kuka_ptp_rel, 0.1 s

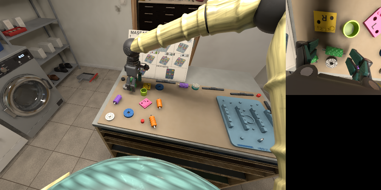R joints 121 -4 61 93 -56 -61 -10, 628 264 49, 0 0 -100, -100 0 0, 92. Torso joints 528. Camera 125 27 537, 65 23 -73, 34 -94 0

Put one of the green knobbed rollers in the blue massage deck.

PTP_REL {A1 -0.25, A2 -0.02, A3 -0.41, A4 0.40, A5 -0.38, A6 0.64, A7 -0.23}
